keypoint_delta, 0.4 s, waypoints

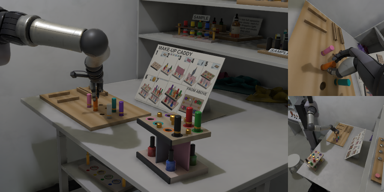R -204 490 1548, 0 100 0, 5 0 100, 26, tips 13 21 104, 20 59 105, 5 60 105, -8 34 55. Base. Camera 1327, 1 30 96, 100 -2 0

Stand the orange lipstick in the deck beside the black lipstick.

R500506500501500512499500488t500504500i500492500m500493500r500500499 B500500500
